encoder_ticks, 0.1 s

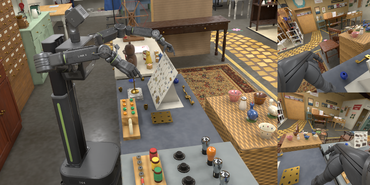R joints 3 112 9 111 99 -49 64, 502 -359 399, 21 44 -87, 90 -44 0, 53, tips 12 -5 104, 12 84 105, 5 37 62, -8 34 55, -18 33 50. L joints 101 64 -117 59 132 -40 -1, 625 472 213, 10 -45 -89, -97 -23 0, 51, tips 13 4 104, 13 -83 105, 6 -37 62, -8 -33 56, -18 -33 50. Torso joints 701. Base. Camera 779 -1612 961, -18 87 -46, 98 17 -7
2085,3323,2147,3316,3179,1491,2782,53,12,-5,104,12,84,105,5,37,62,-8,34,55,-18,33,50,3200,2776,715,2719,3550,1593,2040,51,13,4,104,13,-83,105,6,-37,62,-8,-33,56,-18,-33,50,701,0,0,2048

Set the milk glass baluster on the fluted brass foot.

2085,3324,2148,3315,3181,1491,2781,53,12,-5,104,12,83,105,5,37,61,-8,34,55,-18,33,49,3049,2741,766,2651,3634,1666,1942,51,13,4,104,12,-83,105,6,-37,62,-8,-33,56,-18,-33,50,701,0,0,2048
